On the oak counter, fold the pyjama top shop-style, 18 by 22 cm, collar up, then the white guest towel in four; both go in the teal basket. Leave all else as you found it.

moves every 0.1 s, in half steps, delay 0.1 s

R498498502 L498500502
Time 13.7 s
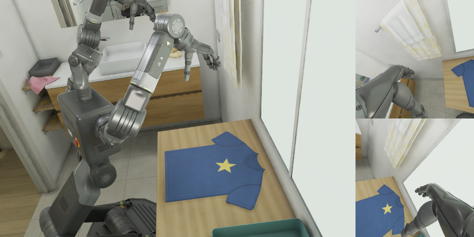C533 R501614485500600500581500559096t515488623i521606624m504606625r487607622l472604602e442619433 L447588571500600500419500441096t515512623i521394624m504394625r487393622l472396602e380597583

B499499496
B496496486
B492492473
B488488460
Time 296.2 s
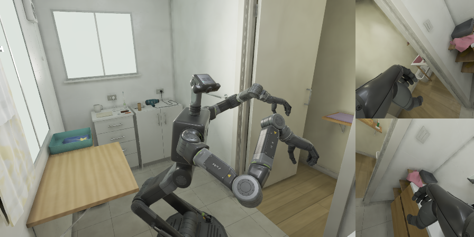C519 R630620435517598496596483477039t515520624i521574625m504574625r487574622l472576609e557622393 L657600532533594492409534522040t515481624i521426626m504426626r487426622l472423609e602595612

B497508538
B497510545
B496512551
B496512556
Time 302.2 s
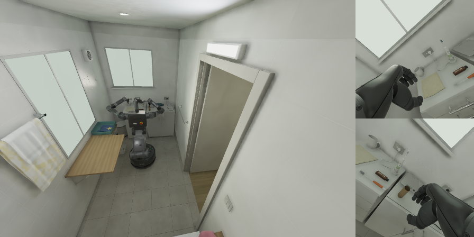C533 R364790813496598517479483596039t515520624i521574625m504574625r487574622l472576609e434792766 L265770794492594534520534408040t515481624i521426626m504426626r487426622l472423609e217765710

B539521534
B534518530
B529515525
B524512520
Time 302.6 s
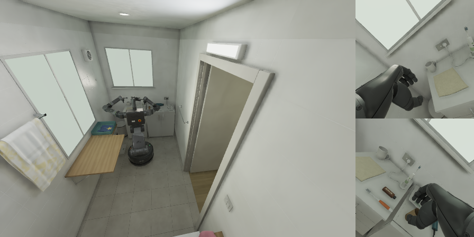C533 R336790829495598517469483593039t515520624i521574625m504574625r487574622l472576609e411792790 L240770800489594533530534411040t515481624i521426626m504426626r487426622l472423609e201765711

B519510516
B513506511
B507503506
hold
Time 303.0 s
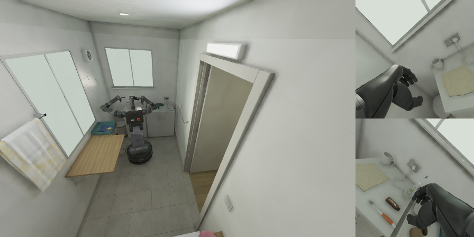C533 R322790836494598516464483592039t515520624i521574625m504574625r487574622l472576609e399792801 L227770801487594532534534413040t515481624i521426626m504426626r487426622l472423609e193765711

hold
hold
hold
hold
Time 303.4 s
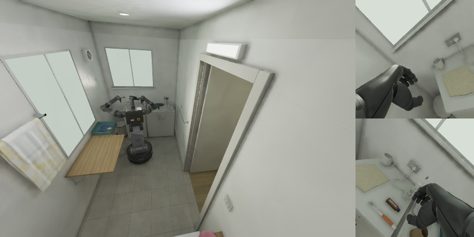C533 R322789836493598516464482592039t515520624i521574625m504574625r487574622l472576609e398792801 L228769801487594532535535413040t515481624i521426626m504426626r487426622l472423609e193765711

hold
hold
hold
L511520518498502500500t500501500i500499500m500499500r500499500l500499500
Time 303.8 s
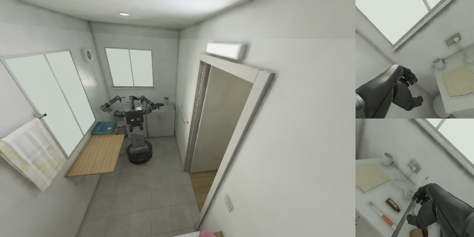C533 R322790836494598516464483592039t515520624i521574625m504574625r487574622l472576609e398792801 L227770802487594532535534413040t515481624i521426626m504426626r487426622l472423609e193765711

L520544541496506498500
L526564557492508498500
L528568561492508498500
L532572561492508498500
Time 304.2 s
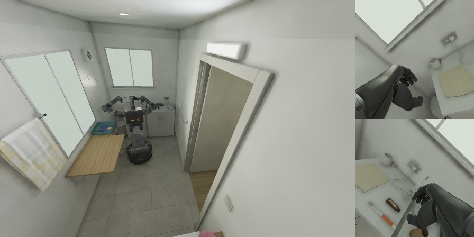C533 R322789836494598516464482592039t515520624i521574625m504574625r487574622l472576609e398792801 L231778809489595529532531411042t515481624i521425626m504425626r487425622l472422609e195768717

L534578563492508496500
L534580563492508496500e528526553
L534582561490508496500e530526551
L532584557490508498500e532530549
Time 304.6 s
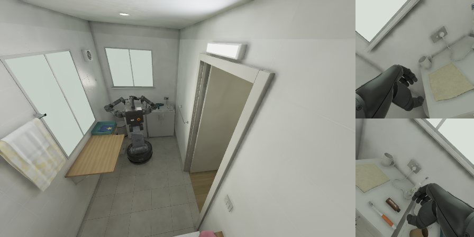C533 R322790836494598516464482592039t515520624i521574625m504574625r487574622l472576609e398792801 L237794822493597523527524407042t515482624i521425626m504425626r487425622l472422609e200774728

L532582549490508498500e532532543
L530580539490506498500e531532537
L527578529490506498500e529532533
L525576523490504498500e525530527
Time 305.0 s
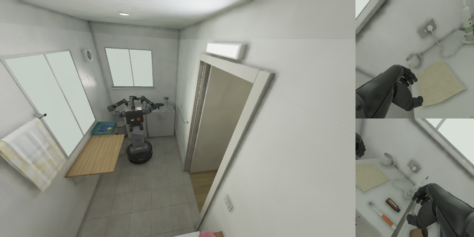C533 R322789837494598516464482592039t515520624i521574625m504574625r487574622l472576609e398792801 L244812833496599515523516404042t515482624i521425626m504425626r487425622l472422609e206780737

L523568519490504498500
L519562515490504498500
L518554513492502498500
L516550509492502498500
